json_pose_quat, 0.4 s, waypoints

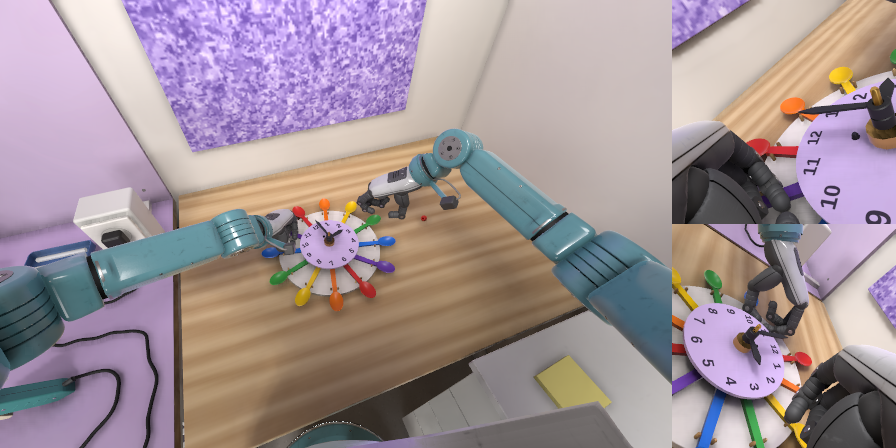R 549 -181 74, 2 4 -100, 37 93 4, 17, tips 17 24 106, 17 69 107, 6 44 74. L 552 25 6, 0 -24 -97, -96 27 -7, 0, tips 17 -37 106, 19 -56 108, 7 -44 74. Base. Head -9 51. Camera 132 -11 579, 62 -10 -77, -15 -99 0
{"right": {"position": [0.549, -0.181, 0.074], "rotation": [0.006, 0.188, 0.982, 0.022], "gripper": 0.017, "thumb": [0.017, 0.024, 0.106], "index": [0.017, 0.069, 0.107], "middle": [0.006, 0.044, 0.074]}, "left": {"position": [0.552, 0.025, 0.006], "rotation": [0.071, 0.595, -0.795, 0.096], "gripper": 0.000, "thumb": [0.017, -0.037, 0.106], "index": [0.019, -0.056, 0.108], "middle": [0.007, -0.044, 0.074]}, "base": [0.000, 0.000, 0.000], "head": [-0.155, 0.889]}

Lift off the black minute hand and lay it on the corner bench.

{"right": {"position": [0.537, -0.116, 0.082], "rotation": [0.000, 0.044, 0.999, 0.025], "gripper": 0.012, "thumb": [0.017, 0.028, 0.107], "index": [0.017, 0.064, 0.108]}, "left": {"position": [0.549, 0.028, -0.016], "rotation": [0.071, 0.597, -0.794, 0.089], "gripper": 0.009, "thumb": [0.015, -0.030, 0.111], "index": [0.016, -0.064, 0.113], "middle": [0.006, -0.044, 0.074]}, "base": [0.001, 0.000, -0.001]}
